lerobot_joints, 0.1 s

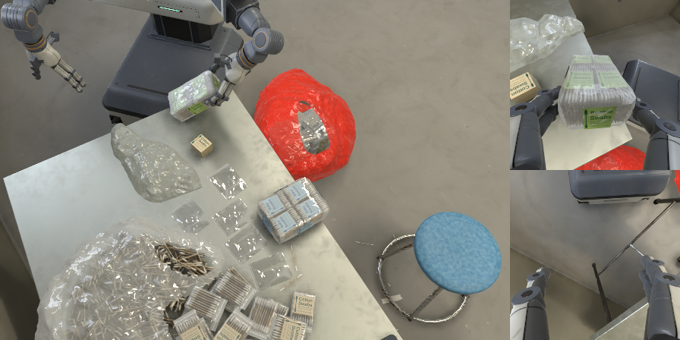R joints -5 91 13 0 -91 -85, 481 -131 596, 0 0 -100, 0 100 0, 126, tips 0 -75 146, 12 74 147, -12 74 147. L joints 48 85 23 38 -107 -21, 396 341 618, 21 -65 -73, -92 -37 7, 90, tips 0 57 146, 12 -51 147, -12 -49 147. Torso joints 323. Camera 1152 691 1597, -47 -13 -88, -27 96 0
{"right_j1.pos": -5.2, "right_j2.pos": 91.0, "right_j3.pos": 13.1, "right_j4.pos": -0.1, "right_j5.pos": -91.0, "right_j6.pos": -84.8, "right_grip.pos": 100, "right_thumb_x.pos": 0.0, "right_thumb_y.pos": -74.9, "right_thumb_z.pos": 145.6, "right_index_x.pos": 11.5, "right_index_y.pos": 73.6, "right_index_z.pos": 146.7, "right_middle_x.pos": -11.5, "right_middle_y.pos": 73.6, "right_middle_z.pos": 146.7, "left_j1.pos": 48.3, "left_j2.pos": 85.3, "left_j3.pos": 22.8, "left_j4.pos": 38.1, "left_j5.pos": -106.5, "left_j6.pos": -20.7, "left_grip.pos": 71, "left_thumb_x.pos": 0.0, "left_thumb_y.pos": 57.1, "left_thumb_z.pos": 146.1, "left_index_x.pos": 11.5, "left_index_y.pos": -51.0, "left_index_z.pos": 147.5, "left_middle_x.pos": -11.5, "left_middle_y.pos": -49.0, "left_middle_z.pos": 146.9, "t1.pos": 323.5}

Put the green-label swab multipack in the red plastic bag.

{"right_j1.pos": -5.2, "right_j2.pos": 91.0, "right_j3.pos": 13.1, "right_j4.pos": 0.0, "right_j5.pos": -91.0, "right_j6.pos": -84.9, "right_grip.pos": 100, "right_thumb_x.pos": 0.0, "right_thumb_y.pos": -74.9, "right_thumb_z.pos": 145.6, "right_index_x.pos": 11.5, "right_index_y.pos": 73.6, "right_index_z.pos": 146.8, "right_middle_x.pos": -11.5, "right_middle_y.pos": 73.6, "right_middle_z.pos": 146.8, "left_j1.pos": 43.7, "left_j2.pos": 90.5, "left_j3.pos": 24.7, "left_j4.pos": 30.2, "left_j5.pos": -108.2, "left_j6.pos": -19.0, "left_grip.pos": 58, "left_thumb_x.pos": 0.0, "left_thumb_y.pos": 46.1, "left_thumb_z.pos": 145.1, "left_index_x.pos": 11.5, "left_index_y.pos": -40.0, "left_index_z.pos": 146.5, "left_middle_x.pos": -11.5, "left_middle_y.pos": -34.0, "left_middle_z.pos": 145.9, "t1.pos": 323.5}
